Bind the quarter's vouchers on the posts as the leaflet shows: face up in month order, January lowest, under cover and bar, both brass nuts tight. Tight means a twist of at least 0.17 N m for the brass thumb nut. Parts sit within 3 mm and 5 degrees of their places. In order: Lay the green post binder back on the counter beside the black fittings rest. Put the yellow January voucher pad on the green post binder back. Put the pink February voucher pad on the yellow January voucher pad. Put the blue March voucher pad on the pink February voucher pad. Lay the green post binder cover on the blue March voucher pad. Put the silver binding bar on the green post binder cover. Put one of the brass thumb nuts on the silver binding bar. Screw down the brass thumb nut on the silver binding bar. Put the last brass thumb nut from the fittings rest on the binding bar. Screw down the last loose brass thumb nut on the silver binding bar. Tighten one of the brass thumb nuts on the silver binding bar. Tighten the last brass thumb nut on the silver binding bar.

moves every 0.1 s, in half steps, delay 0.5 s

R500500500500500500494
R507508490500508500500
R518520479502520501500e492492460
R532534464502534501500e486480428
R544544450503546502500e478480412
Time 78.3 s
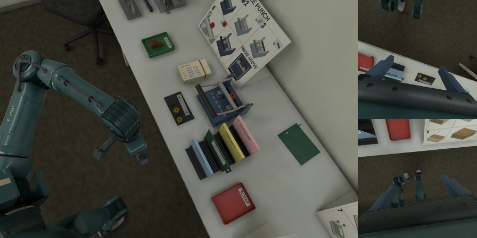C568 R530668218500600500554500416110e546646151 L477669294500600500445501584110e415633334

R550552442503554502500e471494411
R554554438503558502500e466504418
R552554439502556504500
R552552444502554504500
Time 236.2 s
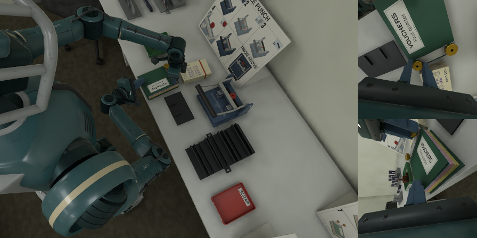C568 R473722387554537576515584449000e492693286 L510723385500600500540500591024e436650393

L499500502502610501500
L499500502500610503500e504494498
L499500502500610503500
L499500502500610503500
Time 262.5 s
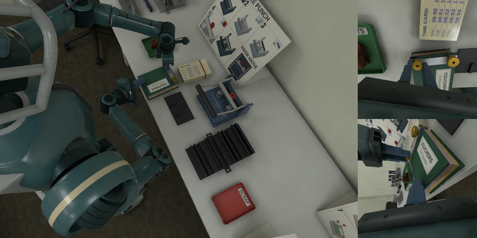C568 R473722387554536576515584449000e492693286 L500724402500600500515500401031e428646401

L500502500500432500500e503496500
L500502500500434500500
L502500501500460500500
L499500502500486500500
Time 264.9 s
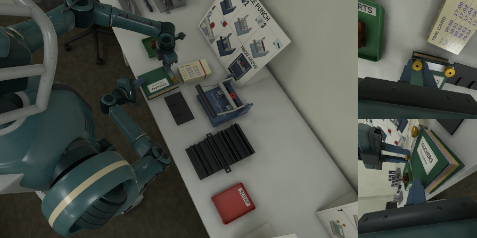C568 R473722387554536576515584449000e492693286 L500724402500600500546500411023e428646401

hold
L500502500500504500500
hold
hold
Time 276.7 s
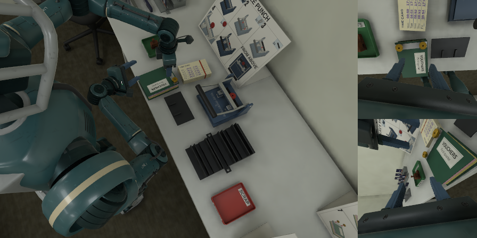C568 R467703386554537576515584448060e489692289 L501703386500600500516500401060e429635403

done
